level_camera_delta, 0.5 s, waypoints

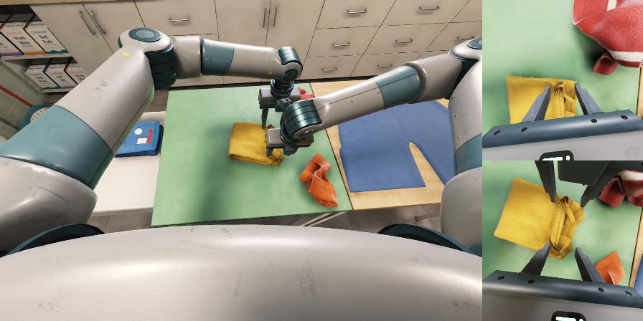R 135 594 332, -2 98 21, 100 0 6, 65. L 124 595 459, 0 100 1, 100 0 7, 61. Base. Head 0 63. Camera 1468, 0 89 45, 100 0 0

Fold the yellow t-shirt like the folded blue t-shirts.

R478490499499504494445 L480489499499505495448 B500500500
